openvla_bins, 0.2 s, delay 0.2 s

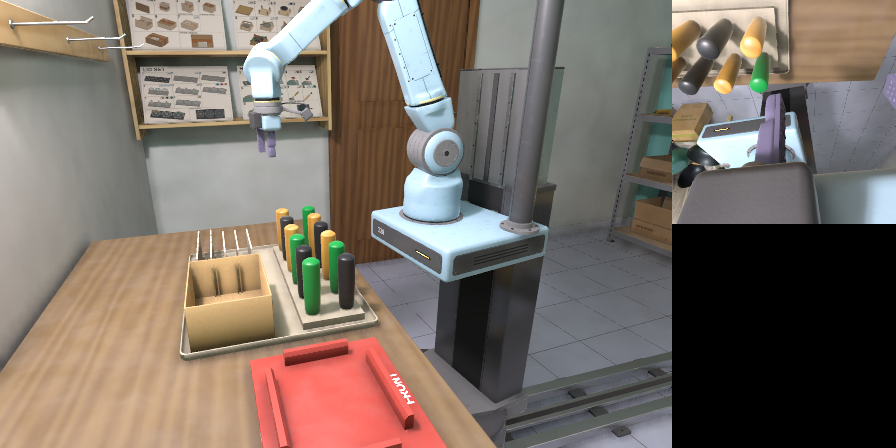R -157 -174 1009, 2 94 33, -44 -29 85, 72. Camera 427, -2 -94 -33

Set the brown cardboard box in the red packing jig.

130 129 124 128 126 127 255
